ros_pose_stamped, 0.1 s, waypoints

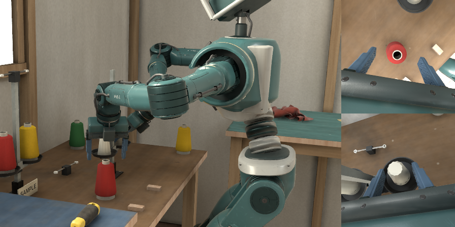R 433 17 122, 71 -1 -70, -3 -100 -1, 57. L 370 271 135, 16 -30 -94, -88 -48 1, 90. Base. Camera -166 1551 550, 25 -95 -20, -96 -27 4
right_pose: {position: {x: 0.4327, y: 0.0168, z: 0.1225}, orientation: {x: 0.923, y: -0.014, z: 0.384, w: 0.001}}
right_gripper: {position: 0.0575}
left_pose: {position: {x: 0.3699, y: 0.2715, z: 0.1354}, orientation: {x: 0.849, y: -0.500, z: 0.146, w: 0.090}}
left_gripper: {position: 0.0902}
base: {forward: 0.0000, left: 0.0000, turn_left: 0.000}

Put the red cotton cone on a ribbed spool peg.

right_pose: {position: {x: 0.4324, y: 0.0164, z: 0.1219}, orientation: {x: 0.924, y: -0.008, z: 0.383, w: -0.002}}
left_pose: {position: {x: 0.3699, y: 0.2715, z: 0.1254}, orientation: {x: 0.849, y: -0.500, z: 0.146, w: 0.090}}
left_gripper: {position: 0.0722}
base: {forward: -0.0004, left: 0.0000, turn_left: 0.000}
